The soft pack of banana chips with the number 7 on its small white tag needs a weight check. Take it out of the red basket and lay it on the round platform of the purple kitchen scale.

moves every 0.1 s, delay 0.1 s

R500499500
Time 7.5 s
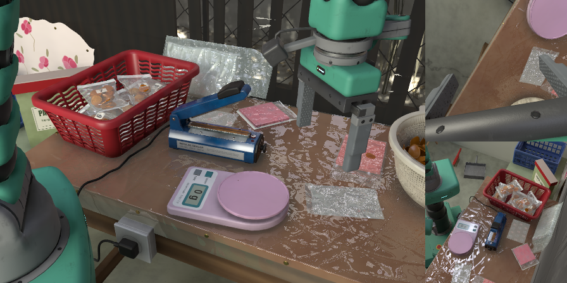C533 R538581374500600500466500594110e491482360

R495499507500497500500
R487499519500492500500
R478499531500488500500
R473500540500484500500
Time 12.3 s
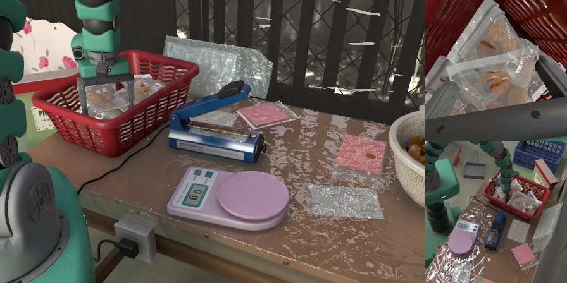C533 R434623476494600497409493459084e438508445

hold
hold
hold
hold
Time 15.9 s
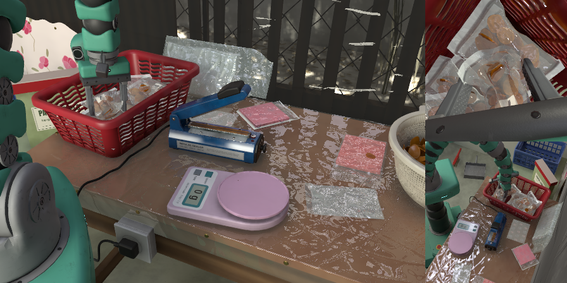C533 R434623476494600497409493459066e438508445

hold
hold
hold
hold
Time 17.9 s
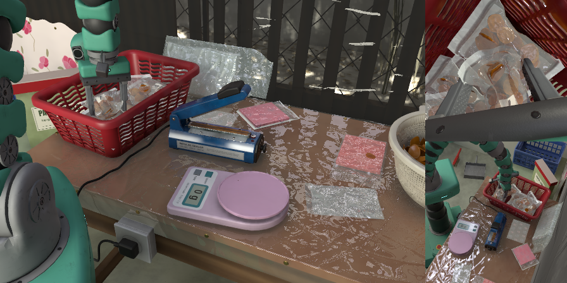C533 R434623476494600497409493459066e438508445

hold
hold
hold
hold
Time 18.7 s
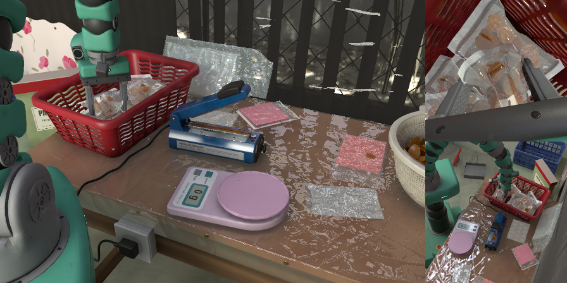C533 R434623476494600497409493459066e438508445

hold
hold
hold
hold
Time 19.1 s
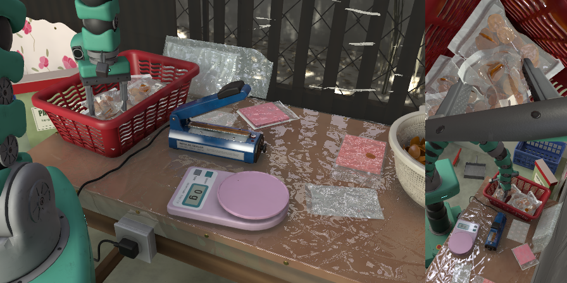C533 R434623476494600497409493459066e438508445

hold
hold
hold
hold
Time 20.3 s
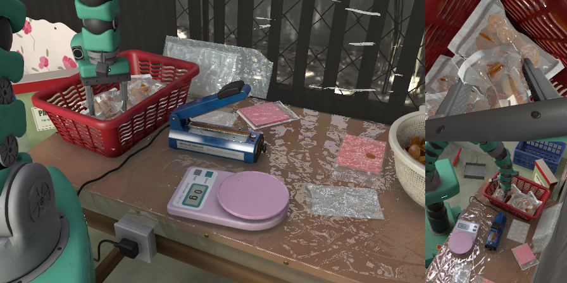C533 R434623476494600497409493459066e438508445

hold
hold
hold
R500498500500500500497
R500497500
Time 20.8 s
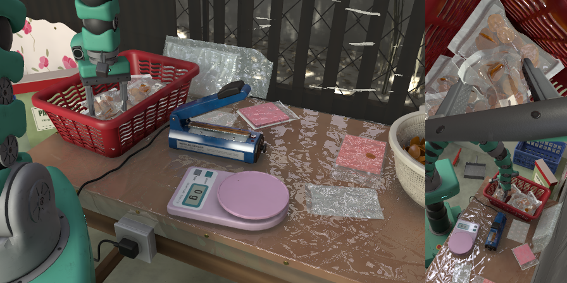C533 R434623476494600497409493459066e438508445

R500496500
R500495500
R499495500
R499494500500500500497
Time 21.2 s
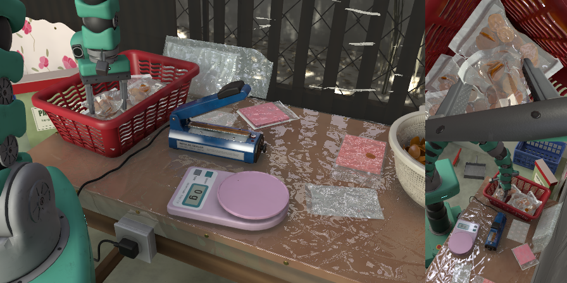C533 R434622476494600497409493459064e438507444

R500494500
R500494500500500500497
R500494500
R500494500500500500497
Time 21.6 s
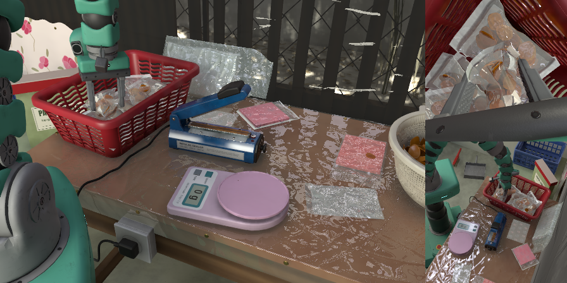C533 R434620476494600497409493459058e438506443

R500495500
R500496500500500500497
R500496500
R500497501500500500497
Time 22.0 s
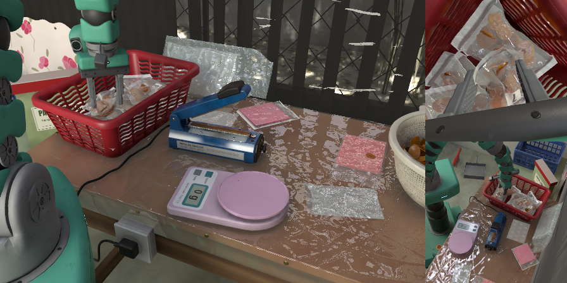C533 R434618476494600497409493459052e438505442

hold
R499499500500500500497
hold
R500498500500500500497
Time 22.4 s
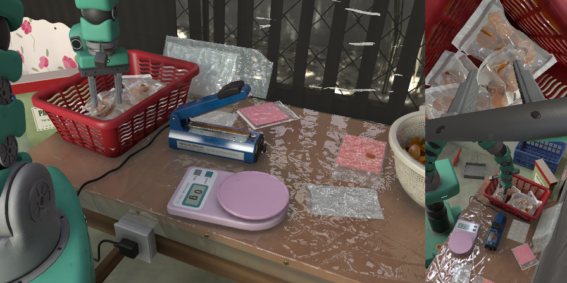C533 R434617476494600497409493459046e438504442

hold
R500499500500500500497
hold
R500499500500500500497
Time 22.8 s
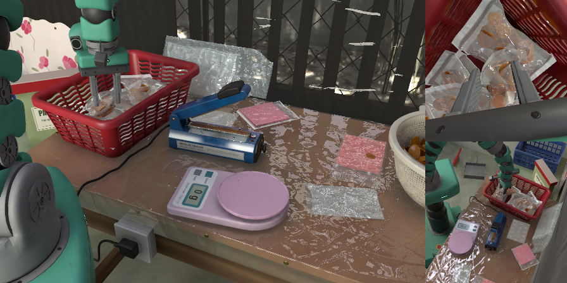C533 R434617476494600497409493459040e438504442

hold
R500499500500500500497
hold
R499499500500500500497
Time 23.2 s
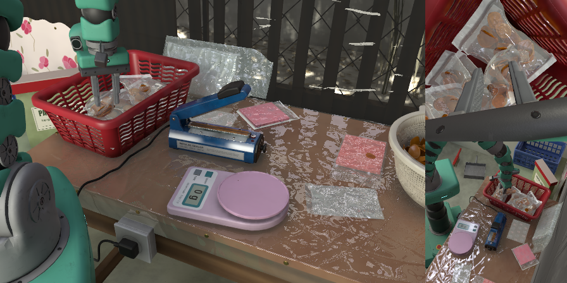C533 R434617476494600497409493459034e438504442

hold
R500499500500500500497
hold
R500499499500500500497
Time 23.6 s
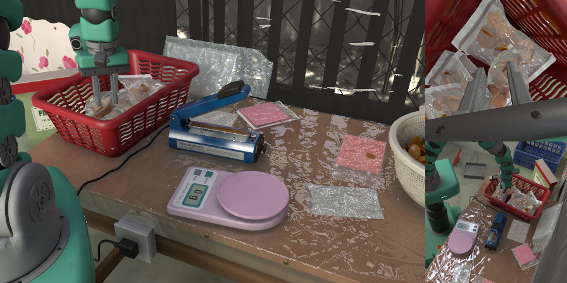C533 R434617476494600497409493459028e438504442

hold
R500499500500500500497
hold
R499498500500500500497
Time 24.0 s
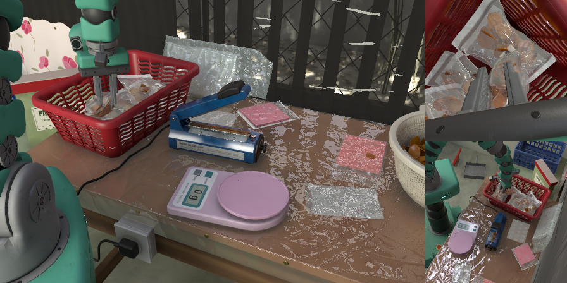C533 R434617476494600497409493459022e438504442

R499498500
R500499500500500500497
hold
R500499500500500500497
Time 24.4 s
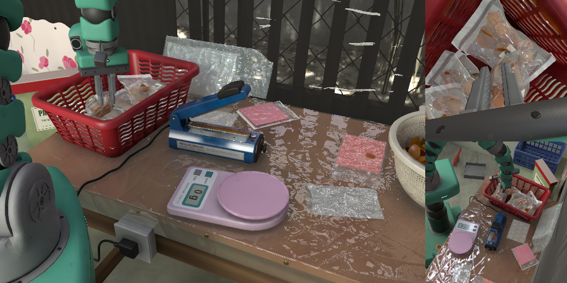C533 R434617476494600497409493459016e438504442

hold
R500499500500500500497
hold
R499499500500500500497
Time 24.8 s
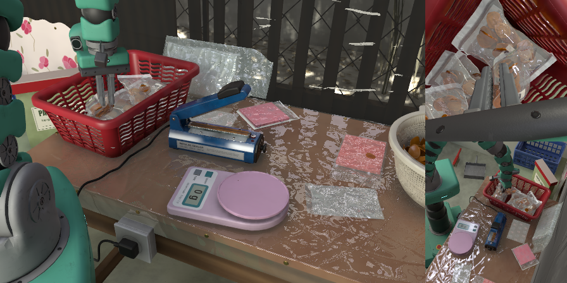C533 R434617476493600497409493459010e438504442

hold
R500499500501500500497
hold
R500498499500500500500
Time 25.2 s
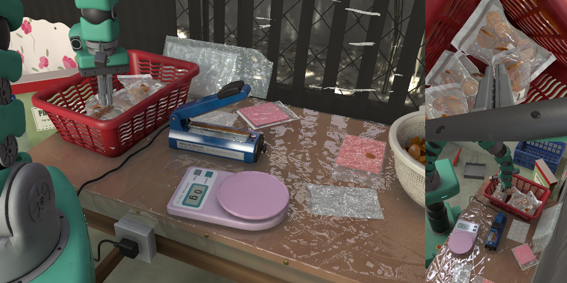C533 R434617476493600497409493459001e438504442

hold
R500499500
R500497501500500500507
R499487502
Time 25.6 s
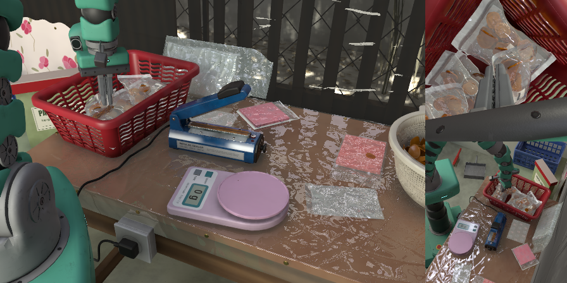C533 R434617476493600497409493459001e438504442

R498477503
R498473504500500499500
R497473505
R496472508500500499500
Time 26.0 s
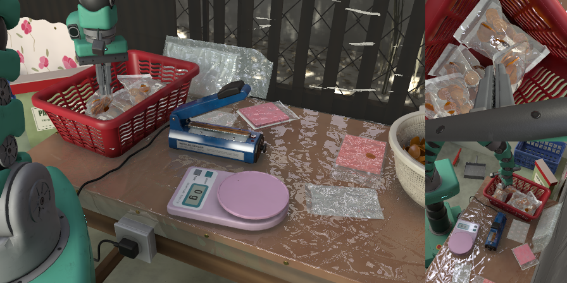C533 R433609478494600498409494459002e437499439

R496470509500500498500
R496469512501500497500
R495469513502500497500
R494473512501500497500
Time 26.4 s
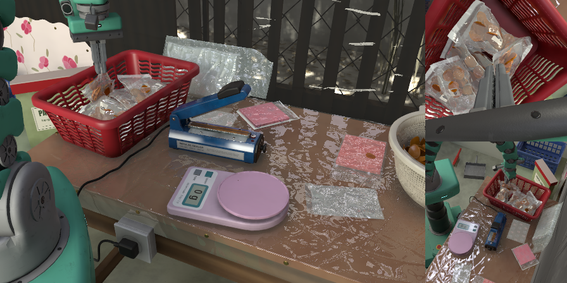C533 R432597482497600498409497459002e433493437

R495479510501500498500
R498488506
hold
R500499500
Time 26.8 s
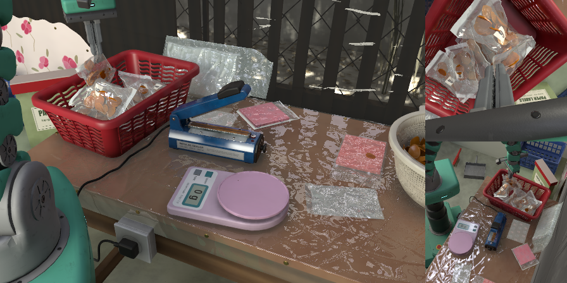C533 R430588486500600500409500459002e429489436

hold
hold
hold
hold
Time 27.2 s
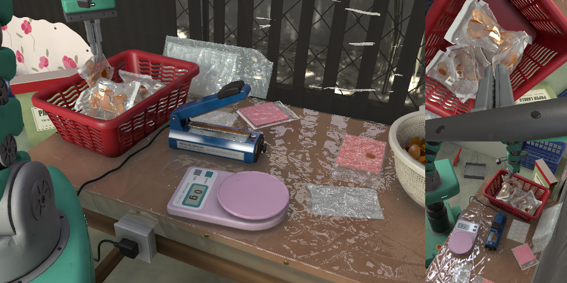C533 R430588486500600500409500459002e429489436

hold
hold
hold
hold
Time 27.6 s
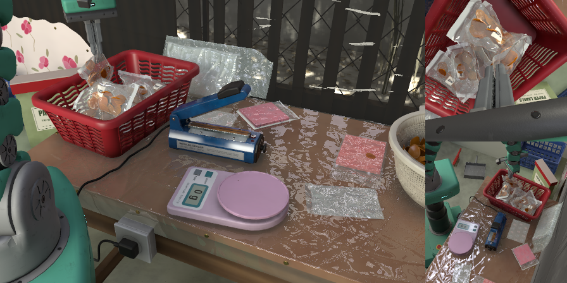C533 R430588486500600500409500459002e429489436

hold
hold
hold
hold
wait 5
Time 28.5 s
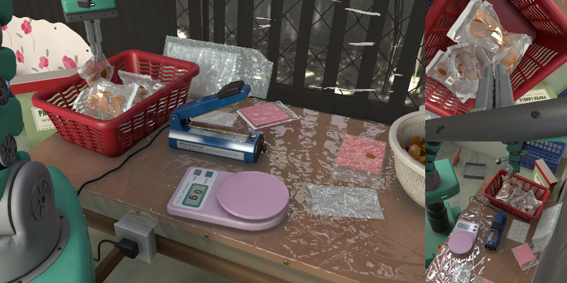C533 R430588486500600500409500459002e429489436

hold
hold
hold
hold
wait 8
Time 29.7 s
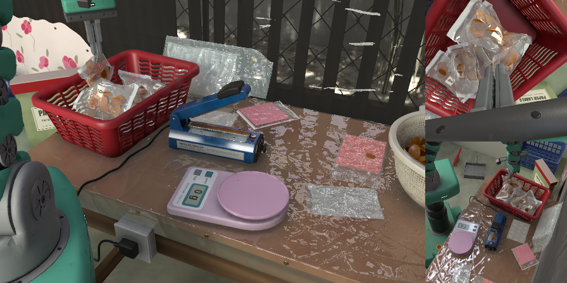C533 R430588486500600500409500459002e429489436

hold
hold
hold
hold
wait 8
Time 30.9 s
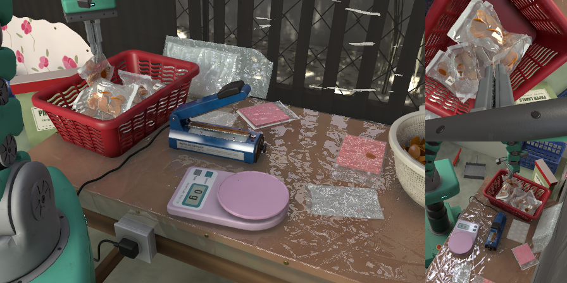C533 R430588486500600500409500459002e429489436

hold
hold
hold
hold
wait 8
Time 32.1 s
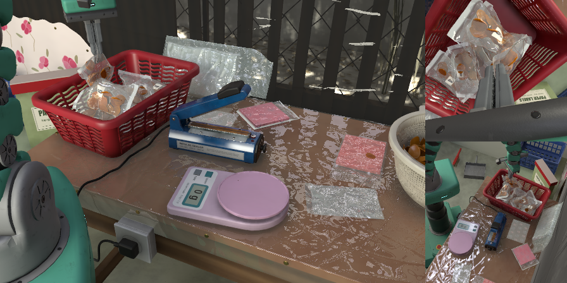C533 R430588486500600500409500459002e429489436

hold
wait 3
R500518500
R500527500
R500483500
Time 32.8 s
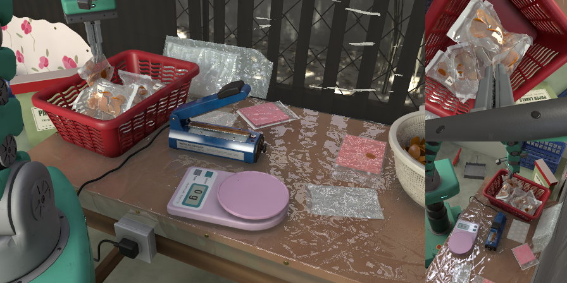C533 R430591486500600500409500459002e429491438

R500439500
R499488499
R499554500
R500515501
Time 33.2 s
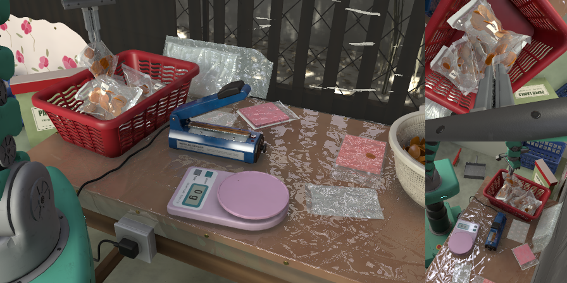C533 R430585485500600501409500459002e429488435

R500445499e502474480
R499482499e503492493
R500552500e502527519
R500515500e501508506
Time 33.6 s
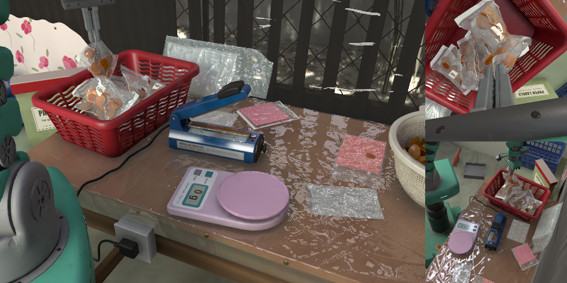C533 R430585486500600501409500459002e429488435

R500441498
R500458499
R500518500
R500531501
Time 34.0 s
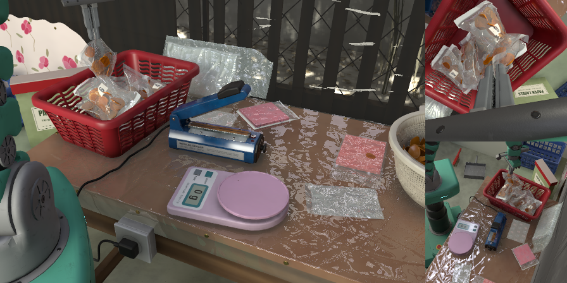C533 R430580485500600501409500459002e430486433

hold
hold
hold
R500499499
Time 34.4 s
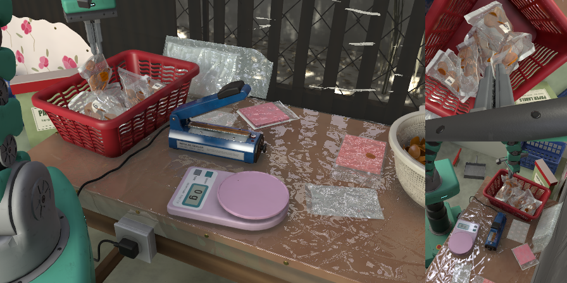C533 R430588486500600500409500459002e430490436

hold
hold
hold
hold
hold
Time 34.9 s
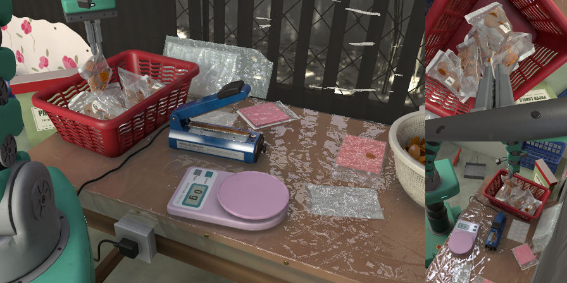C533 R430589486500600500409500459002e430490436

hold
hold
hold
hold
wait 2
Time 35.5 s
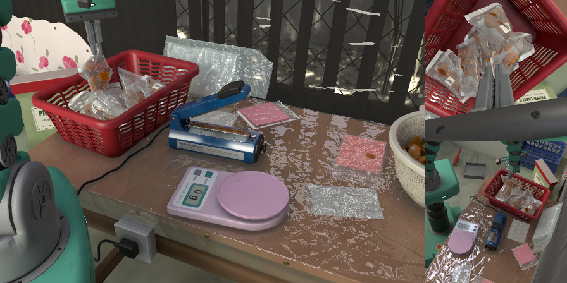C533 R430589486500600500409500459002e430490436

hold
hold
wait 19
R505516502
R510522504
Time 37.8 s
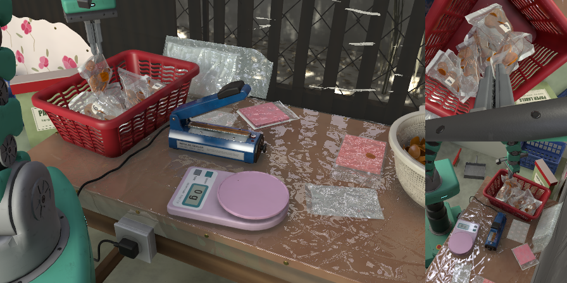C533 R430589486500600500409500459002e430490436

R508473504
R502420501
R499470499
R500561500
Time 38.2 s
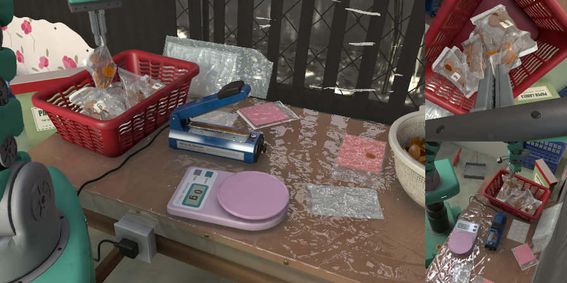C533 R433578487500600500409500459002e431485434

R500552500
R499458500
R498430499
R499508500
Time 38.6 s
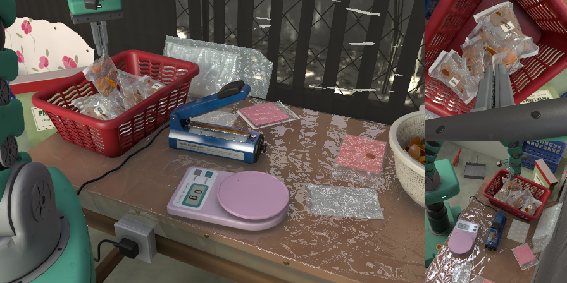C533 R433584487500600500409500459002e431488436

R500573500
R500520499
R499430499
R499439498
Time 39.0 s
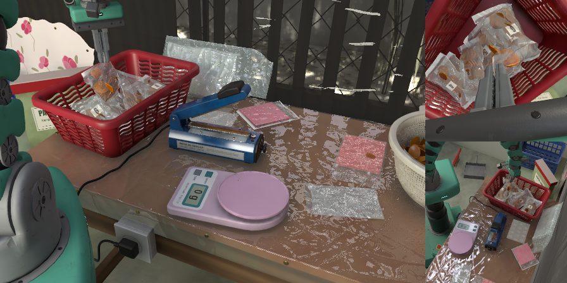C533 R433591487500600499409499459002e431491438

R500510501e503505503
R500540500e504519514
R499521499
hold
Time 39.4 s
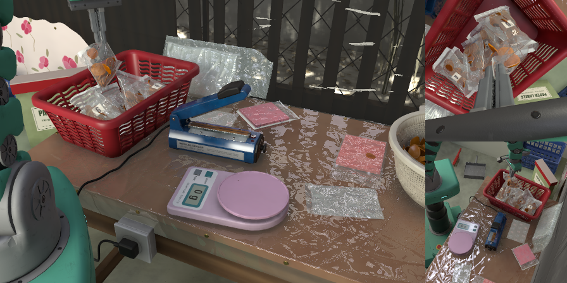C533 R433584487500600499409499459002e432488436

hold
hold
hold
hold
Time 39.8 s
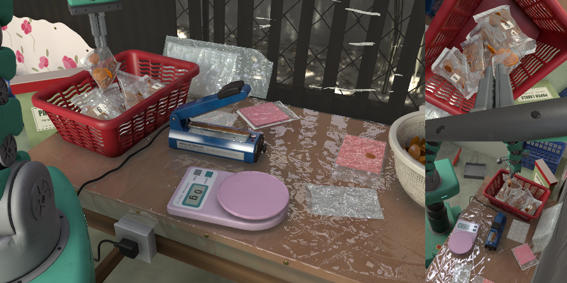C533 R433585487500600500409500459002e432488436

hold
hold
hold
hold
hold
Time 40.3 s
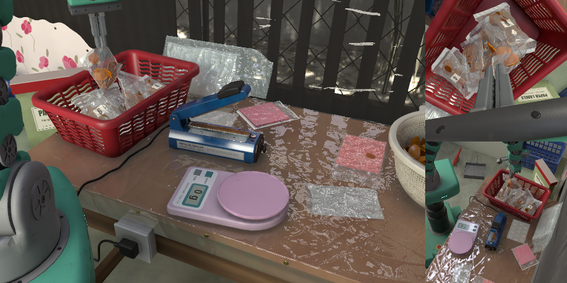C533 R433585487500600500409500459002e432488436

hold
hold
hold
hold
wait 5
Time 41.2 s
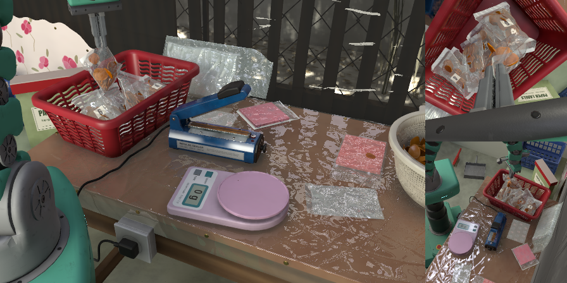C533 R433585487500600500409500459002e432488436

hold
hold
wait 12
R501519502
R502529504
